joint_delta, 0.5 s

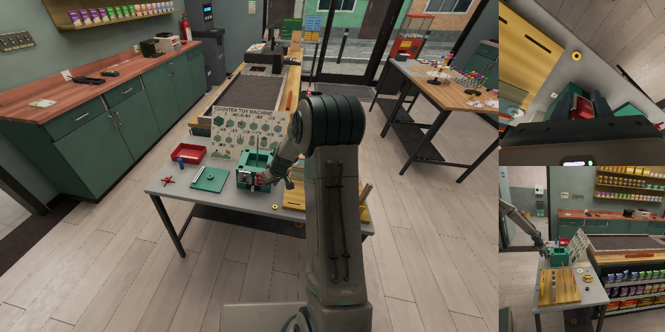R joints -3 34 -2 108 22 25 -46, 602 44 94, 25 14 -96, -48 88 0, 44. Torso joints 517. Base. Head -1 41. Camera 8 148 733, 75 -2 -66, -3 -100 0

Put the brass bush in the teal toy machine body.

R731531711539557451165500 B500500500 E499500
